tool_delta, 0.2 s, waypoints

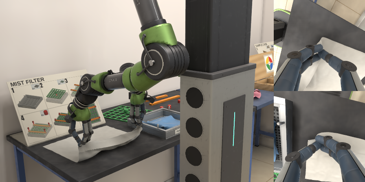R -2 473 1358, 0 100 0, -51 0 -86, 0, tips 0 -2 144, 12 0 146, -12 8 146. L -220 474 1159, 1 100 0, -89 0 45, 0, tips 0 6 144, 12 -1 146, -12 -3 146. Base. Camera 559, -1 24 97, 100 3 0

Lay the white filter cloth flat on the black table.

R530509528500501512500t500522486i500482490m500483492 L511470528500500496500t500478487i500518490m500517491 B500500500
